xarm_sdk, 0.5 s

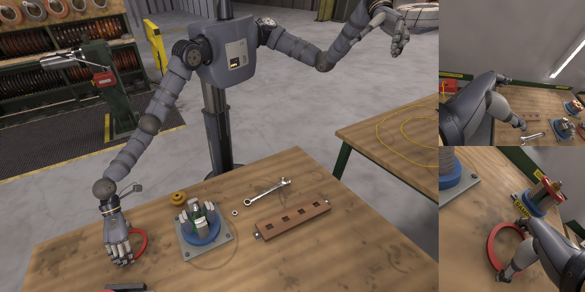R 358 -742 9, 2 -1 -100, 95 -31 2, 96, tips 16 -19 119, 21 114 120, 4 114 122, -13 111 120, -28 104 102. L 616 96 516, -4 -80 -59, -100 7 -2, 96, tips 15 12 123, 21 -106 124, 4 -106 125, -13 -107 122, -28 -104 102. Camera 886 -656 722, -65 42 -63, 61 79 -10
right.set_servo_cartesian([357.7, -742.1, 9.1, 178.7, 0.0, 72.2])
right.set_gripper_position(850)
right.move_thumb(16.1, -19.3, 118.7)
right.move_index(21.2, 114.0, 120.0)
right.move_middle(3.8, 113.9, 121.5)
right.move_ring(-12.7, 110.5, 119.7)
right.move_little(-28.1, 104.1, 102.2)
left.set_servo_cartesian([615.7, 96.5, 515.7, -177.9, -53.5, -95.4])
left.set_gripper_position(850)
left.move_thumb(15.0, 12.0, 123.1)
left.move_index(21.1, -105.6, 124.2)
left.move_middle(4.0, -106.2, 125.3)
left.move_ring(-12.6, -106.9, 121.5)
left.move_little(-28.1, -104.4, 102.2)

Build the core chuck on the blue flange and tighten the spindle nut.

right.set_servo_cartesian([370.0, -716.2, 62.9, 179.3, -0.1, 68.3])
right.move_thumb(13.1, -11.4, 120.7)
right.move_index(20.9, 103.5, 123.9)
right.move_middle(4.0, 108.6, 122.6)
right.move_ring(-11.7, 106.5, 120.7)
left.set_servo_cartesian([616.1, 96.1, 515.6, -177.9, -53.5, -95.4])
